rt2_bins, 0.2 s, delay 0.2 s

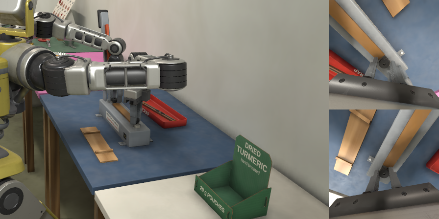R 386 -218 86, 0 0 -100, 97 25 0, 27. L 493 -21 86, 0 0 -100, -14 99 0, 34. Base. Camera -693 -1089 640, 77 54 -35, 59 -80 8

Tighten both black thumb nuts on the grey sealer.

0 128 128 128 128 128 128 254 128 128 128 128 128 169 176 128 128 128
